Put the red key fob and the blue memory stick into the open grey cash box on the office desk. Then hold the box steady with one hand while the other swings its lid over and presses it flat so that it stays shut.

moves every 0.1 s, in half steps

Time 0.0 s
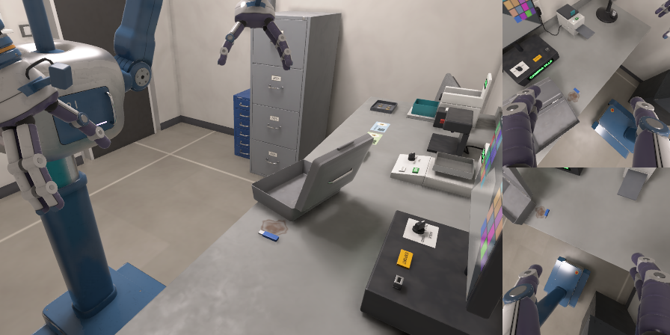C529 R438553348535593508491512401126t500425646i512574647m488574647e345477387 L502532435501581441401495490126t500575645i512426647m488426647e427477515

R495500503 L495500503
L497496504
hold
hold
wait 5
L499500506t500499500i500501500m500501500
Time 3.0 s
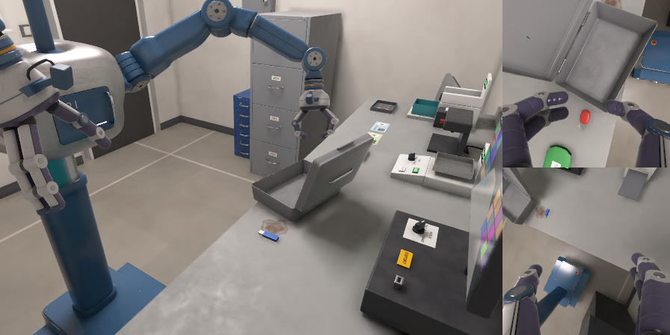C529 R438553348535593508491512401126t500425646i512574647m488574647e346477387 L551600481505594466410519539048t500534632i512469630m488469630e470514522

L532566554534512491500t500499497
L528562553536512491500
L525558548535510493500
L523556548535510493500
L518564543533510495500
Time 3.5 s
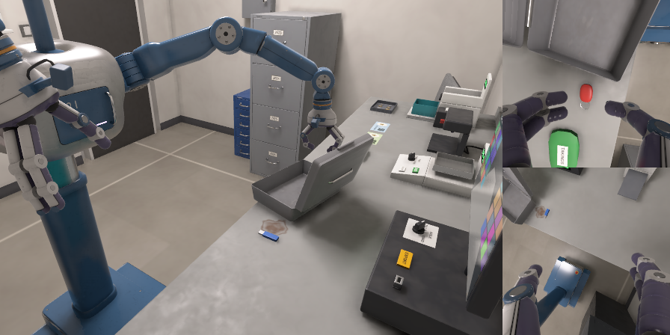C529 R438553348535593508491512401126t500425646i512574647m488574647e346477387 L560617493508600495416509553048t500533629i512468630m488468630e477526512

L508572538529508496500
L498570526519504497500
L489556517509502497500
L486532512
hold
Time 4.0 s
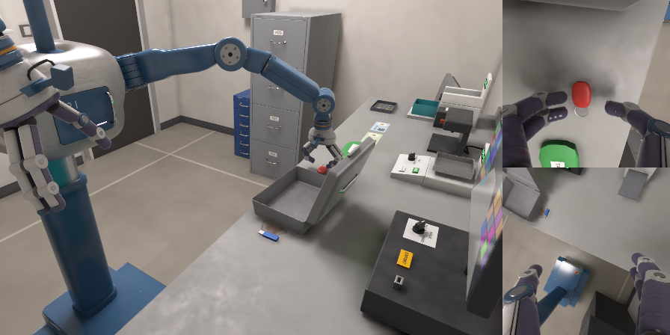C529 R438553348535593508491512401126t500425646i512574647m488574647e346477387 L563631497509599505418504557048t500533629i512468630m488468630e480538506

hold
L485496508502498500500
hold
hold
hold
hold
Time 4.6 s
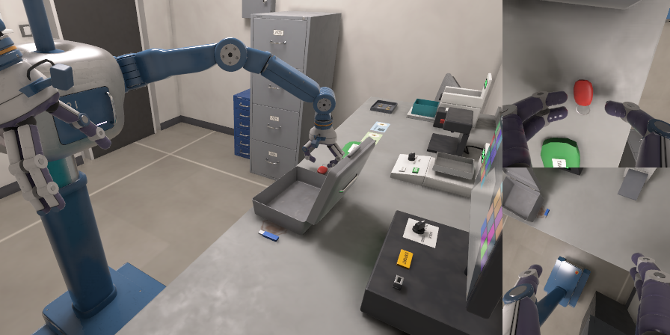C529 R438553348535593508491512401126t500425646i512574647m488574647e346477387 L563631497509599506418505557048t500533629i512468630m488468630e480538506

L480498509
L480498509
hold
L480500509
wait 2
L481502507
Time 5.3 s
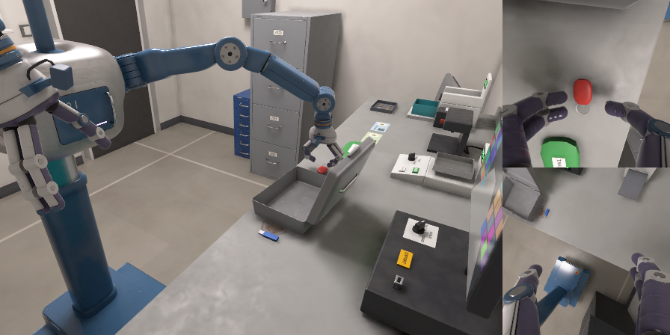C529 R438553348535593508491512401126t500425646i512574647m488574647e346477387 L563630497510599506418505557048t500533629i512468630m488468630e480538506

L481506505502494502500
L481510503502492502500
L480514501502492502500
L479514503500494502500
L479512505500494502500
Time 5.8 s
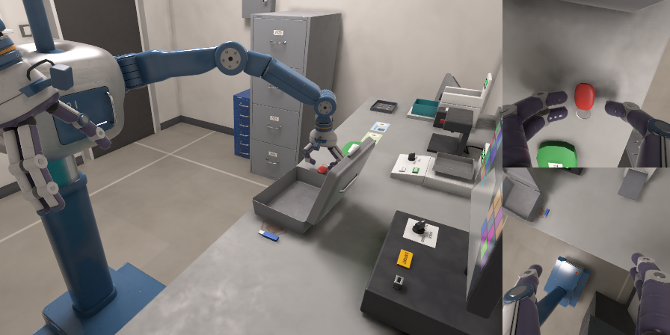C529 R438553348535593508491512401126t500425646i512574647m488574647e346477387 L563633496509599506415504553048t500533629i512468630m488468630e480540505

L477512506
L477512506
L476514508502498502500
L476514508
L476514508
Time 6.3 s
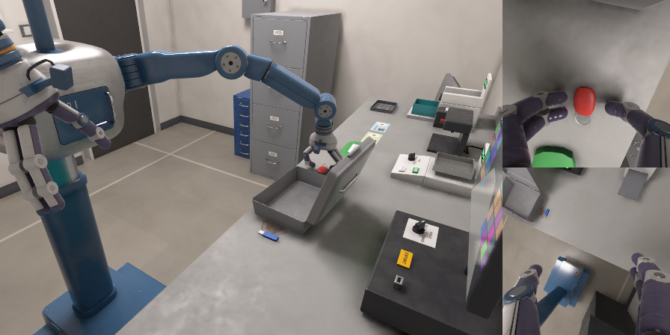C529 R438553348535593508491512401126t500425646i512574647m488574647e346477387 L563635496509599506414504552048t500533629i512468630m488468630e481543504

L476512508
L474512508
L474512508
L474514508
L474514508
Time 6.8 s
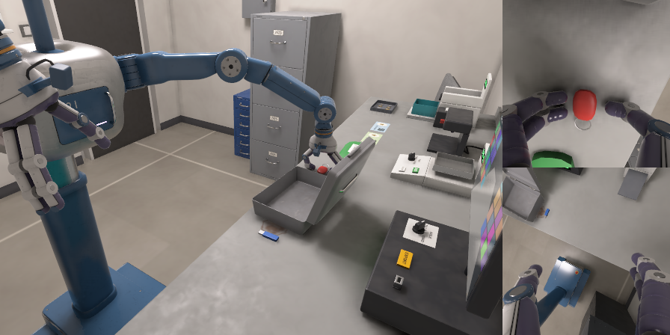C529 R438553348535593508491512401126t500425646i512574647m488574647e346477387 L564637496509599506414504552048t500533628i512468630m488468630e481545503

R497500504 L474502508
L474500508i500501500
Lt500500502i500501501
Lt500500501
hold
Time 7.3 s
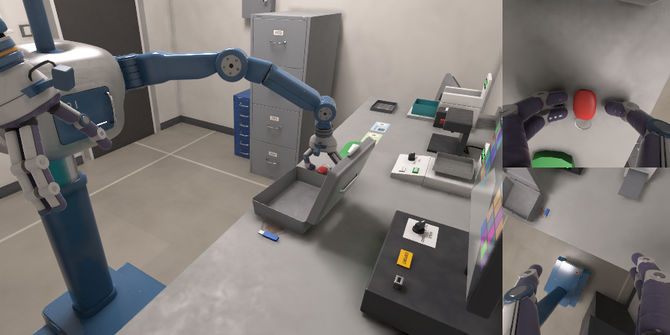C529 R438553349535593508491512401126t500425646i512574647m488574647e346477388 L563637496509599506414504552048t500533630i512469631m488468630e481545504

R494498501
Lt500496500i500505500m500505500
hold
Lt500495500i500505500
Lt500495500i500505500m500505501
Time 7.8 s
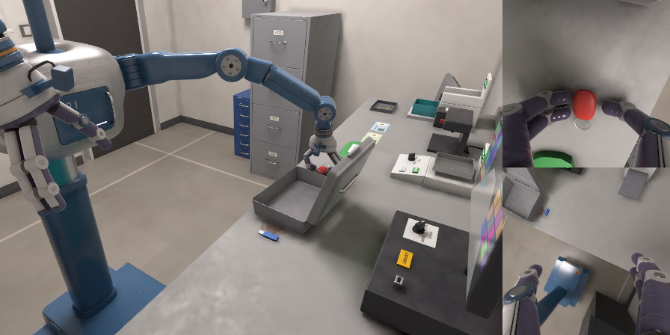C529 R438553349535593508491512401126t500425646i512574647m488574647e346477387 L563637496509599506414504552038t500528630i512474631m488473630e481545504

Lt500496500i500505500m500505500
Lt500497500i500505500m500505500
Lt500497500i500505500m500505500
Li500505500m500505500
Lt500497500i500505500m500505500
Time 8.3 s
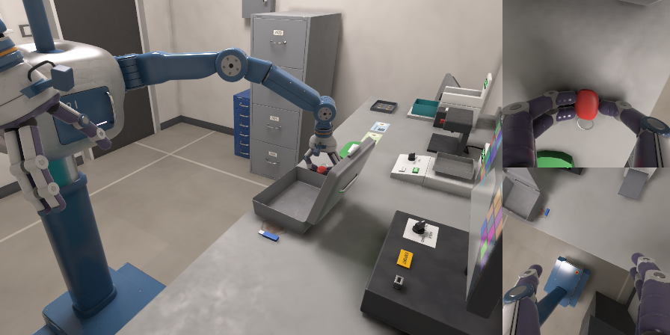C529 R438553349535593508491512401126t500425646i512574647m488574647e346477387 L564637496509599506414504552027t500524630i512480631m488479631e481545504

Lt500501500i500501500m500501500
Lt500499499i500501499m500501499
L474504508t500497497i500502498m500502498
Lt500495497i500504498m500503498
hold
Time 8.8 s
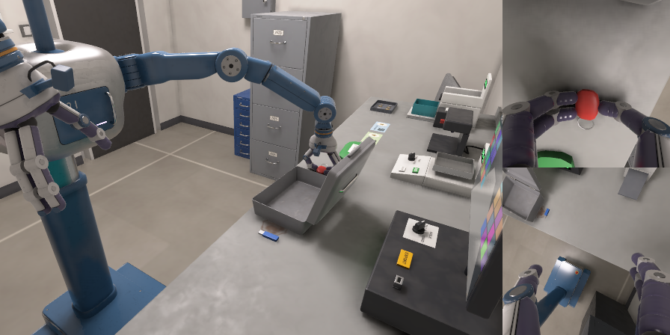C529 R438553349535593508491512401126t500425646i512574647m488574647e346477387 L564637496509599506414504552026t500523629i512481630m488481630e481545504

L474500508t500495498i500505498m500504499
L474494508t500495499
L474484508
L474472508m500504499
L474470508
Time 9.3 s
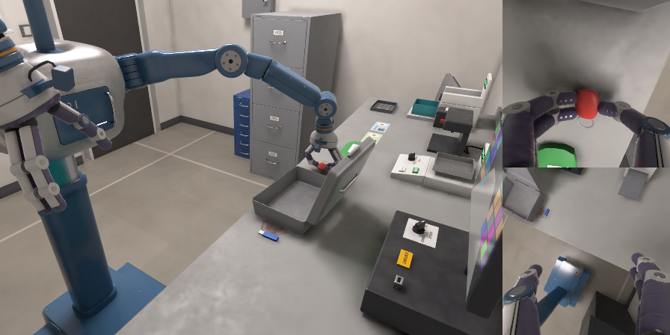C529 R438553349535593508491512401126t500425646i512574647m488574647e346477387 L564632496509599506414505552025t500523629i512481630m488481630e481542504

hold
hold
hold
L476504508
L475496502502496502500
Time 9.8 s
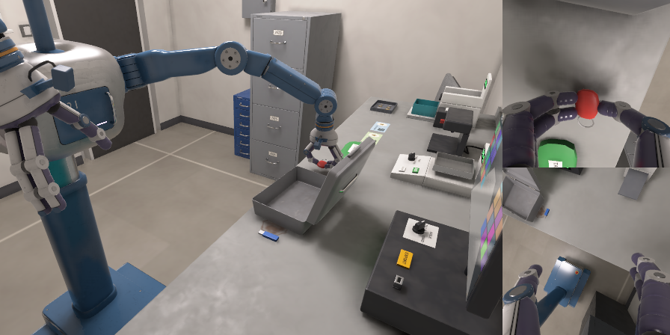C529 R438553349535593508491512401126t500425646i512574647m488574647e346477387 L564631496509599506414504552025t500523629i512481630m488481631e480540505

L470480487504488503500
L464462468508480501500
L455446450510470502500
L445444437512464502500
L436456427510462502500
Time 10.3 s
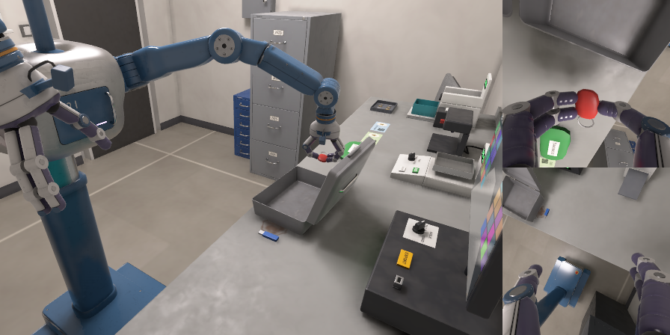C529 R438553349535593508491512401126t500425646i512574647m488574647e346477387 L560620485509599513406504534025t500523629i512481630m488481631e478531498

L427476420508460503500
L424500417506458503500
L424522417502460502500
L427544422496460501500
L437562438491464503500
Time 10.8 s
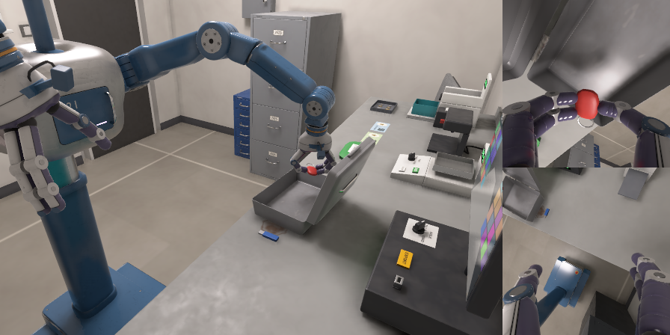C529 R438553348535593508491512401126t500425646i512574647m488574647e346477388 L547619462505598517400505500025t500523629i512481630m488481631e473525484

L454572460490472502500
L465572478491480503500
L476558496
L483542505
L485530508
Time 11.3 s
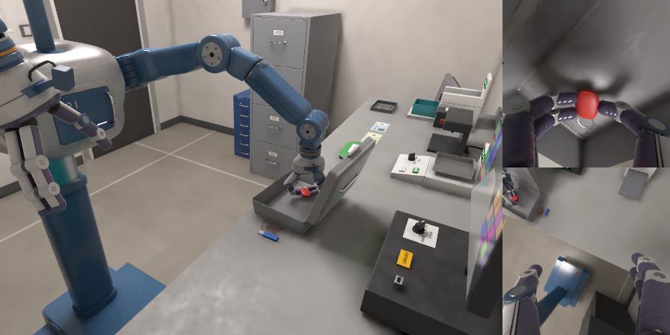C529 R438553349535593508491512401126t500425646i512574647m488574647e346477387 L542634454502599512401504485025t500523629i512481630m488481631e473532479

L485520508t500497499i500503499m500503499
Lt500499500i500501500m500501500
L484506512t500502500i500498500m500498500
Lt500504500i500496500m500496500
L482504511502498502500t500508501i500491500m500491500
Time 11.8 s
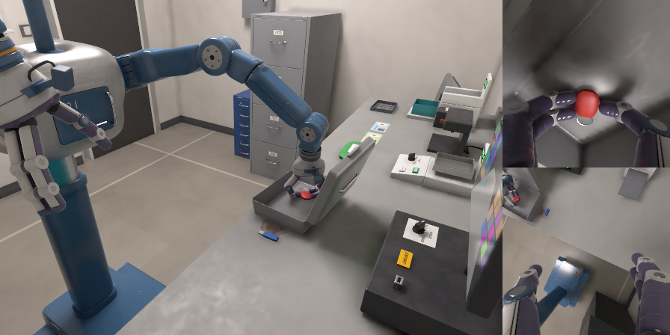C529 R438553349535593508491512401126t500425646i512574647m488574647e346477387 L543636454503599511401505485030t500526629i512479631m488479631e474534479

Li500491500m500491500
hold
L482506511t500501500
Lt500500499
hold
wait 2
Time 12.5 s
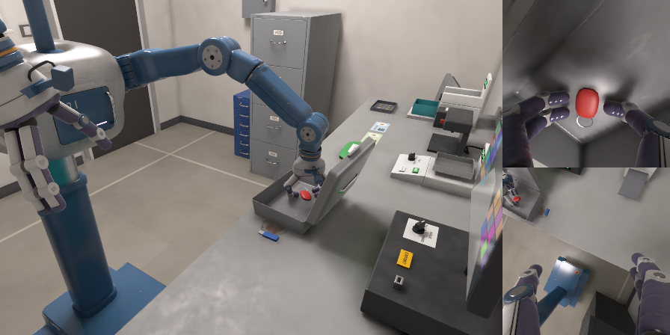C529 R438553349535593508491512401126t500425646i512574647m488574647e346477387 L543635454503599511401505484044t500531629i512471631m488471631e474534479

L482494511
L483482516
L485482532500500502500
L484490548500500500500
L488496553
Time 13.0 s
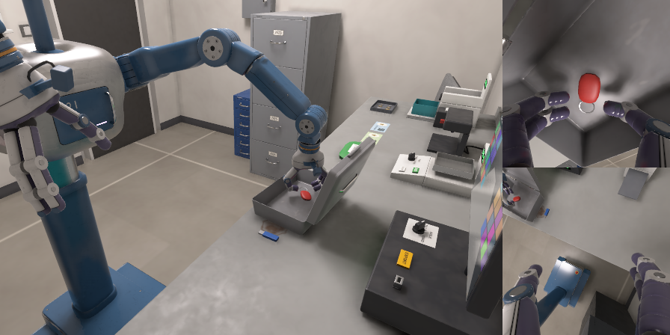C529 R438553348535593508491512401126t500425646i512574647m488574647e346477387 L542632459504599511401505485044t500531629i512471631m488471631e473529482

L491498545
L496500540
L500498538
L505498543
L507500546m500496501
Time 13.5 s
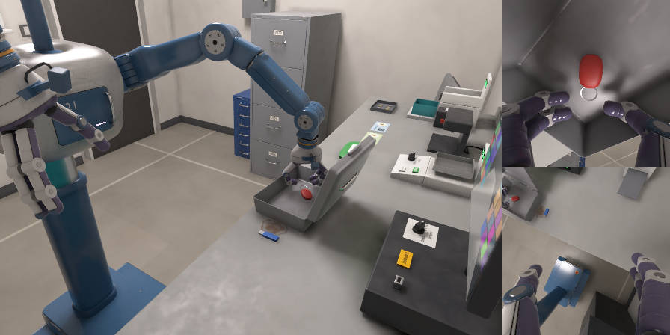C529 R438554348535593508491512401126t500425646i512574647m488574647e346477387 L543631466504599512401506486042t500531629i512471631m488474630e474527488

L508502542m500495501
L505502535m500495501
Lm500495501
Lm500496501
Lm500496501
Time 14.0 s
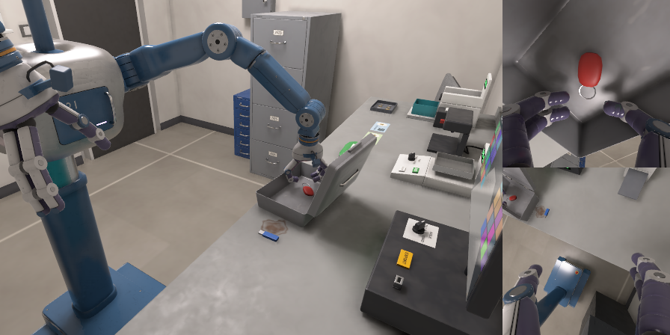C529 R438554348535593508491512401126t500425646i512574647m488574647e346477387 L544632470504599511401506486043t500531629i512471631m488471631e475527491

hold
R497496504 L495498507
L491486493496498499500
L486474474492498499500
L478462446482498497500m500500499
L471458425472498498500m500502499
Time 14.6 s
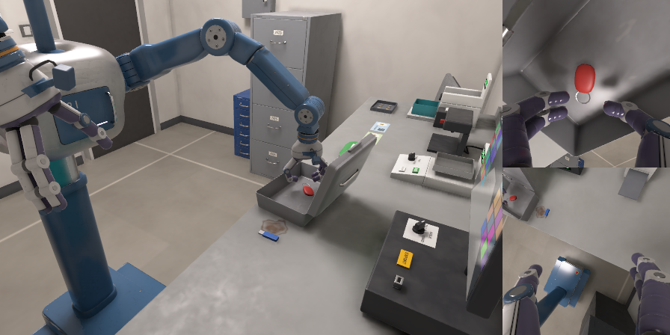C529 R438553349535593508491512401126t500425646i512574647m488574647e346477387 L543628464505600505401505485045t500531629i512471631m488468631e473523490

L466460418468498497500
L465462416466498495500t500494500i500505500m500505500
L460464417468498495500m500505500
L456464416468498495500i500505500m500505500
L452468418470498495500t500502500i500501500m500501500
